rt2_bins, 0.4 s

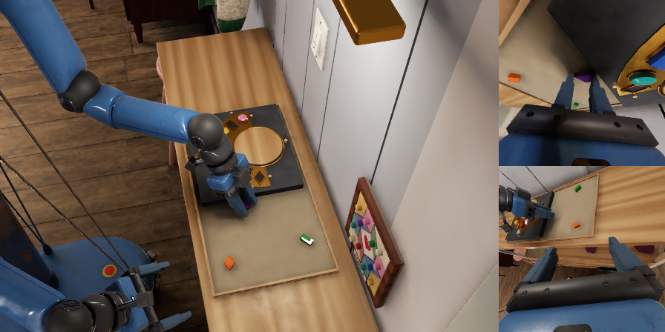R 497 -161 989, 49 66 -58, 64 -72 -28, 94. L 573 115 913, 42 -13 -90, 30 95 0, 30. Base. Camera 752 -556 1981, -15 58 -80, 97 25 0

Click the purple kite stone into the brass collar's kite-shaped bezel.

0 128 128 128 128 128 128 0 113 151 160 128 128 88 255 128 128 128
